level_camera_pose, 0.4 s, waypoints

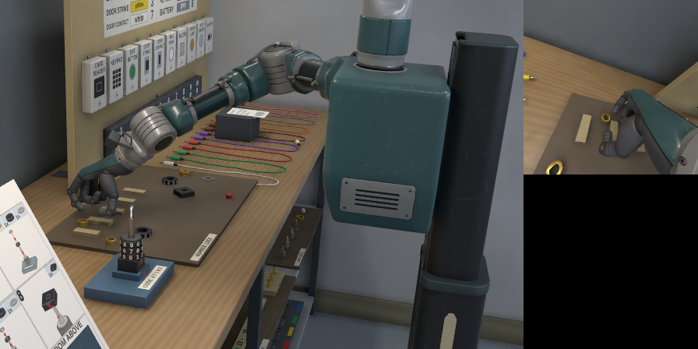R -311 576 1368, -12 97 -23, -90 0 44, 21, tips 17 22 106, 17 72 108, 6 43 74, -9 40 66, -21 39 60. Base. Camera 605, 2 32 95, 100 -6 0
R422644592488597477410500544021t500500500i500500500m500500500r500500500l500500500 B500500500

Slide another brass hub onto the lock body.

R418650591489597477409500542021r500500499
